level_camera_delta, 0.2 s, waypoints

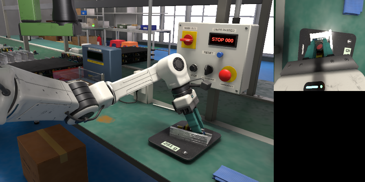R 208 358 687, 41 88 -22, -47 0 -88, 26. Camera 415, 0 32 95, 100 -1 0

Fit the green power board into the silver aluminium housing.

R505500497500500500499
